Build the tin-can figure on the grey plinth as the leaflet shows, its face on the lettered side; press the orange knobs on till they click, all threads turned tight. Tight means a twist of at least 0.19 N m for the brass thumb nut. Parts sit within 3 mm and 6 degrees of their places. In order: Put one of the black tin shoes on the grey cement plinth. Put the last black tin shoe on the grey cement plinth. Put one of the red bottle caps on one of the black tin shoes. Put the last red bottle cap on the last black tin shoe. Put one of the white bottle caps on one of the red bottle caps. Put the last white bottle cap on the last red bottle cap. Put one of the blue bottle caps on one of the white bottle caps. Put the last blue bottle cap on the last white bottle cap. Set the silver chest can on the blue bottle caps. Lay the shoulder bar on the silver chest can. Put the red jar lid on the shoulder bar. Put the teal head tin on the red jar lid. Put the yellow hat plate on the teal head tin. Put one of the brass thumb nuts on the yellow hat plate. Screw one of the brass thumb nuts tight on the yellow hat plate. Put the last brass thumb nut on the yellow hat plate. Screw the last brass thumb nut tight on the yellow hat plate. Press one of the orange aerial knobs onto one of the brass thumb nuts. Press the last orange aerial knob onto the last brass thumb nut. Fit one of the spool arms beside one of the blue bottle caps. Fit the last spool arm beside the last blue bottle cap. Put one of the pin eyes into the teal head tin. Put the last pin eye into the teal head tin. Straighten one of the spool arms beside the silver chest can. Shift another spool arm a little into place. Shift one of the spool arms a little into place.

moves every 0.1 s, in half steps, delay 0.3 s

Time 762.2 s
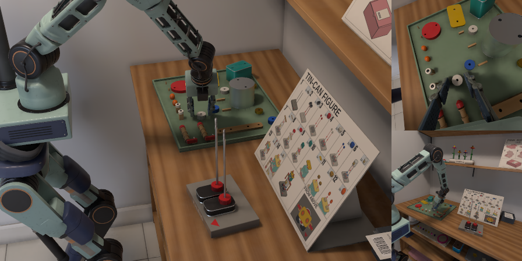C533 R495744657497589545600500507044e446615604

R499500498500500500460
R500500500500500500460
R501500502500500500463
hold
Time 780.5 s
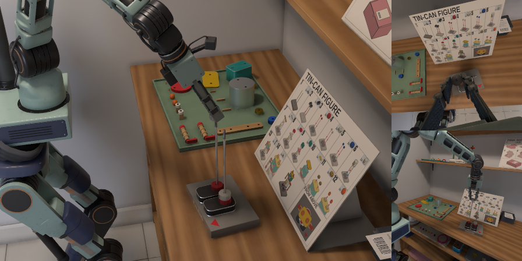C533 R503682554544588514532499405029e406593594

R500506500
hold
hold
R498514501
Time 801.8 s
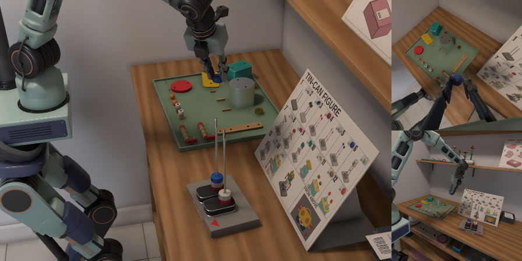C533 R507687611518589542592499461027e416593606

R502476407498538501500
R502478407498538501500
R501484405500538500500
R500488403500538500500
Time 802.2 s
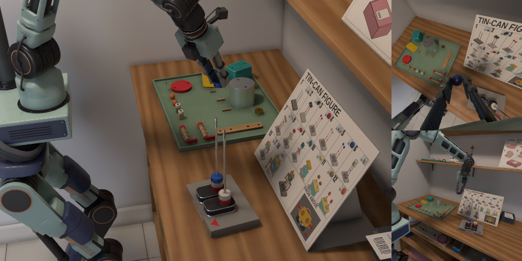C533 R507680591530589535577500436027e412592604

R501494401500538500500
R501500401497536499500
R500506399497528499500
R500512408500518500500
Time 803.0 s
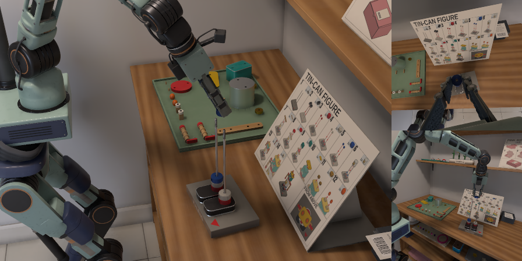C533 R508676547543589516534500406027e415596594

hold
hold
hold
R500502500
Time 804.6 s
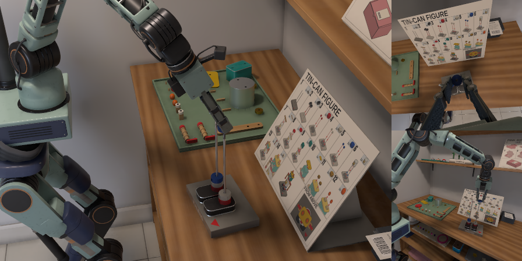C533 R508682541544588515532500405027e417598591

hold
hold
hold
R500518500
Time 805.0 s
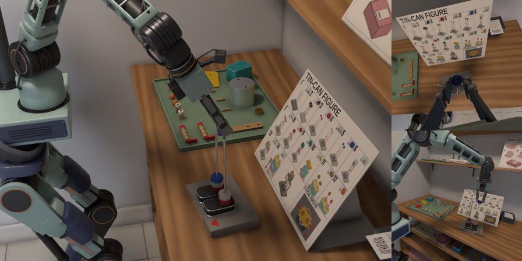C533 R508684541544588515532499405027e418599590

R500538500
R500564500
R500580500
R500586500
R498590501
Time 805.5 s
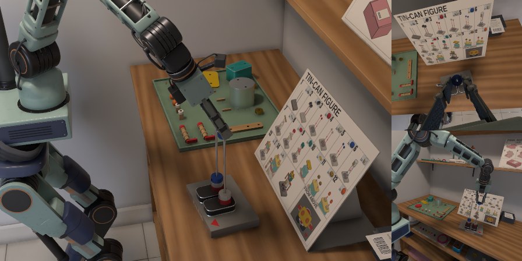C533 R508687541544588515532499405027e418599590

R501590502
R500588500
R500582500e526528480
R501576502e524528481
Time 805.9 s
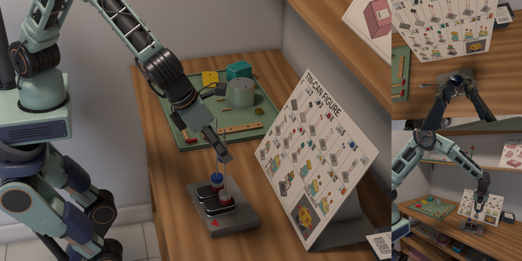C533 R508706541544588515532500405027e422604585

R500558500
R499538503498500501514
R498518501
R500506500
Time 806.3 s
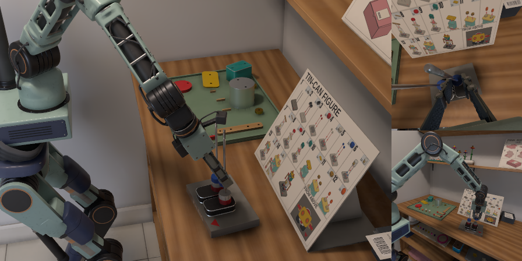C533 R508724541544588515532500405027e427610580

hold
hold
hold
R492484497
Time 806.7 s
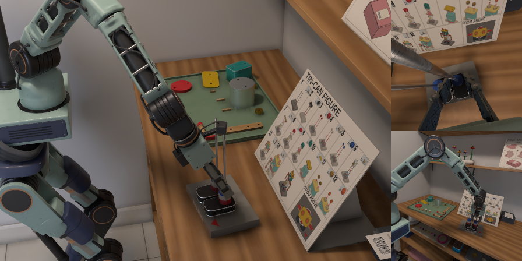C533 R508729541544589514532499405041e429612578

R480464497500500500507
R460444500500498500500
R443430507500492500515
R430428525501484502500
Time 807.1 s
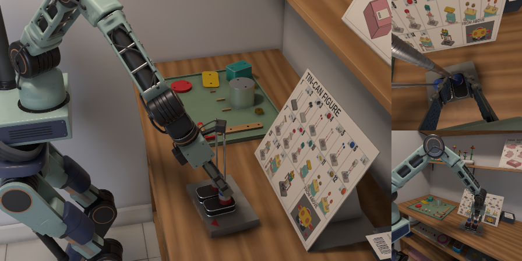C533 R507727540544589514532499405041e428611579

R429436545501478502508
R438444568501474502500
R451452585501472502509
R472464599501472502500
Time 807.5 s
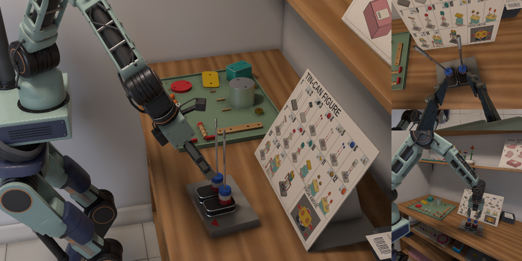C533 R494713544543589517539499408058e418602584

R492474607502472504509
R509484610500470504500
R521494608499470503509
R529500606501472502500
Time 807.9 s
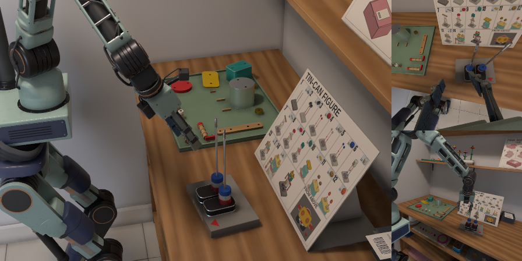C533 R486703563538589524556498417073e408593595

R536502605501472502509
R541506603501472502500
R544510603500472500508
R545512598500474500500
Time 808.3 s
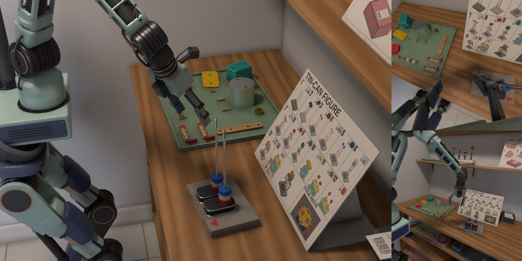C533 R490702586531590531573499431087e407591602

R545514598500474500500
R547516597500474500500
R548518599500476500500
R547520597499482498500
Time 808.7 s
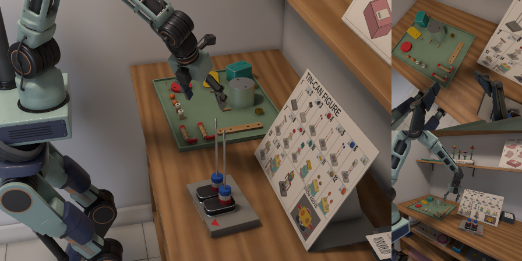C533 R500704608523590536585500448099e414593605

R547522597501490497500
R545522598502496499500
R545524596
R543526597
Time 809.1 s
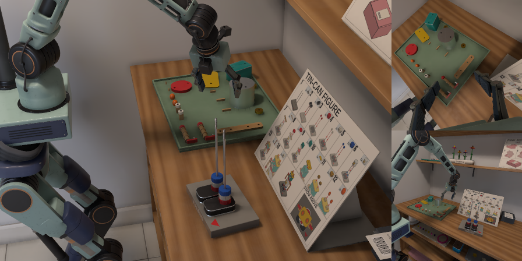C533 R510708629516591539593500462099e424597607

R539526599
R537528600
R535528599
R527528594
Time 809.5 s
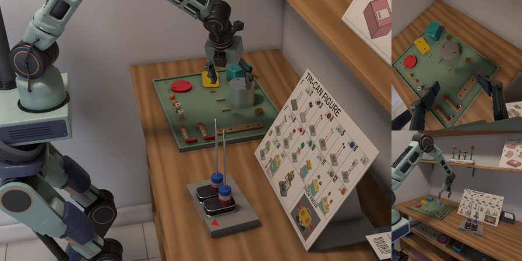C533 R519713647515591539593500463099e435603613

R523526585
R516520566
R509514545
R504506521
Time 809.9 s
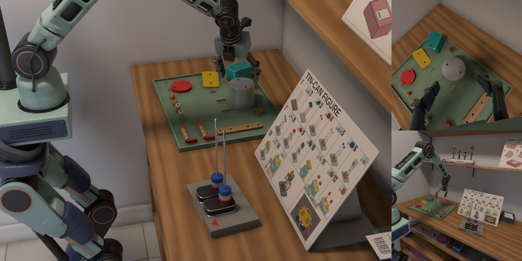C533 R527720671516591539593500463099e443610623

hold
R500500500
hold
R500502500
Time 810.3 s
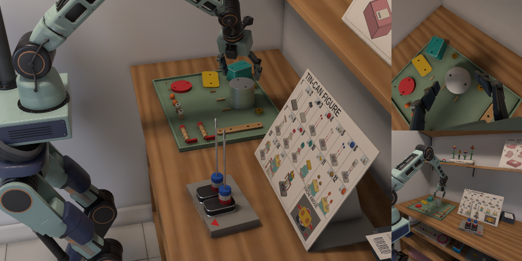C533 R529722679516590539593500463099e447613628

R500514500
R500526500
R500538500499500498500
R500542500
R498534501
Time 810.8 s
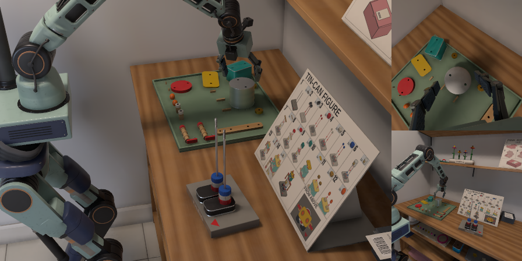C533 R529724679516590540593500463099e447614628

R499522498
R500510500
hold
hold
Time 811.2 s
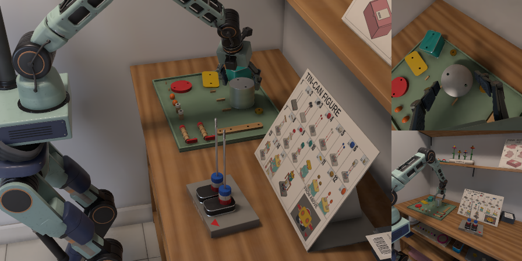C533 R529732679517590539593499463099e450617628

R499500498500500500460
R499500498500500500460
R500500500500500500460
R500500500500500500460
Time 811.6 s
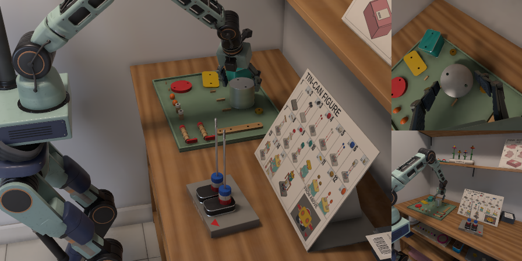C533 R529733679517590539593499463099e451618628

R500500500500500500490
R500500500500500500490
R500500500500500500490
hold
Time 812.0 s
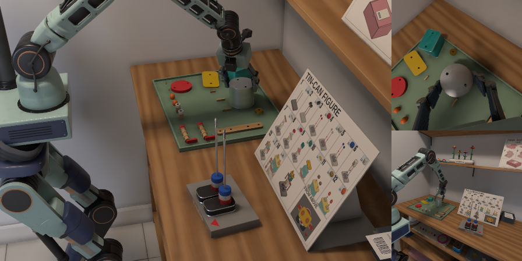C533 R529733679517590539593499463084e451618628

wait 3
R500482500
R501460497500502500500
R500430491500508500500
R498412483500512500500
R495412478500520500500
R495428473499526503500
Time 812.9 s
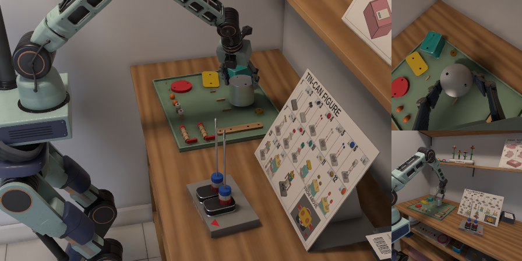C533 R529729679517590539593499462083e449616628

R496438471499530503500
R497442468500534500500
R496444466500536500500
R496448466500536500500
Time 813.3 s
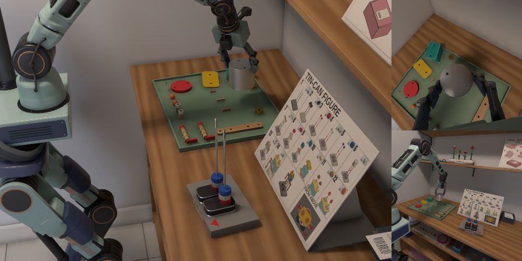C533 R528713675522590537587499451083e439606628

R497452463500538500500
R496450462500538500500
R493452461498536501500
R494454458498538501500
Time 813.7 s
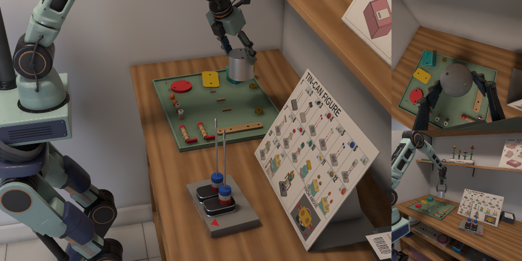C533 R527699667531590530570500429083e428598629

R494456458500538500500
R495456455500538500500
R493458456498538501500
R495458455500538500500
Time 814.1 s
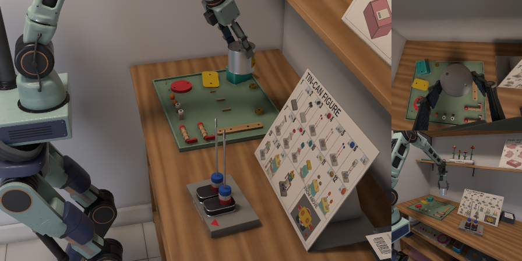C533 R526689659538590520547500412083e419593631

R494458454500538500500
R493460452501538502500
R493462452498538501500
R493464452498538501500
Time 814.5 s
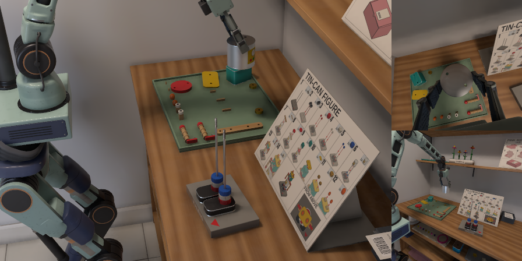C533 R524681650542590510523500403083e412590632

R492464450500538500500
R492464448500538500500
R492468448500536500500
R492468448500538500500
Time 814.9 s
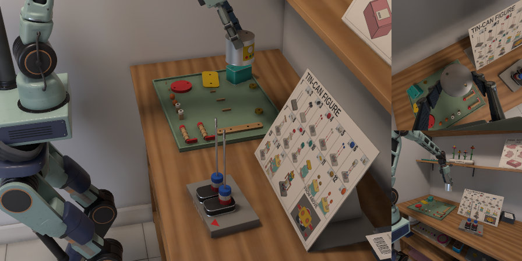C533 R523671639543590497492500400083e408589632

R492468445498538501500
R493470447498538501500
R492472445500538500500
R492474444500538500500
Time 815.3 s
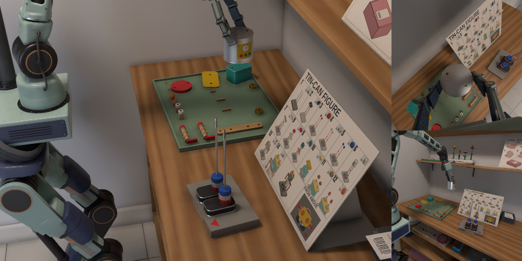C533 R521664627540590485463501407083e406589631

R490474445500538500500
R492476444498538501500
R492478444498538501500
R491480442500538500500
